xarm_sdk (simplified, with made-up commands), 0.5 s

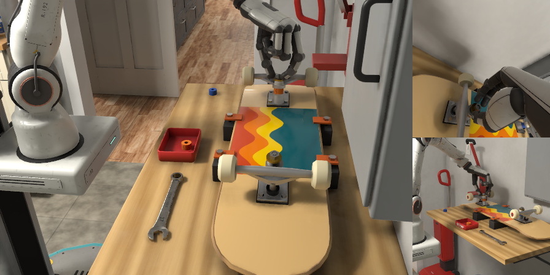R 642 192 143, 5 -22 -97, 93 -34 12, 20, tips 21 46 177, 33 87 178, 9 87 178, -14 58 93, -30 55 83. Base. Camera 647 -903 573, -16 85 -50, 99 16 -4
arm.set_servo_cartesian([642.4, 192.3, 142.8, 172.8, 10.8, 68.4])
arm.set_gripper_position(123)
arm.move_thumb(21.4, 45.8, 176.6)
arm.move_index(33.4, 86.8, 177.8)
arm.move_middle(9.2, 87.0, 177.9)
arm.move_ring(-13.9, 57.6, 92.7)
arm.move_little(-29.9, 54.7, 83.4)
base.move(0.0, 0.0, 0.0)

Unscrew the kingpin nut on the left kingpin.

arm.set_servo_cartesian([643.9, 193.2, 141.9, 165.8, 5.5, 24.4])
arm.set_gripper_position(122)
arm.move_thumb(21.7, 45.9, 175.9)
arm.move_ring(-14.0, 57.4, 92.9)
arm.move_little(-29.8, 55.2, 84.0)
